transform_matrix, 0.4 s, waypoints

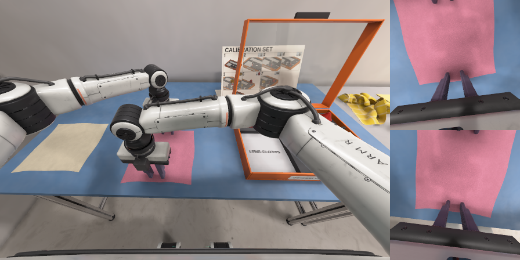R 344 136 13, 0 0 -100, -4 -100 0, 31. L 550 126 13, 0 0 -100, 4 100 0, 33. Base. Head 0 48. Camera 149 0 464, 67 0 -74, 0 -100 0
right matrix: 0.999 -0.042 0.000 0.344 -0.042 -0.999 0.000 0.136 0.000 0.000 -1.000 0.013; gripper: 0.031
left matrix: -0.999 0.045 0.000 0.550 0.045 0.999 0.003 0.126 0.000 0.003 -1.000 0.013; gripper: 0.033
base: 0.000 0.000 0.000
head: -0.001 0.836

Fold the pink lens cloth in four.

right matrix: 0.999 -0.042 0.000 0.344 -0.042 -0.999 0.000 0.136 0.000 0.000 -1.000 0.012
left gripper: 0.030
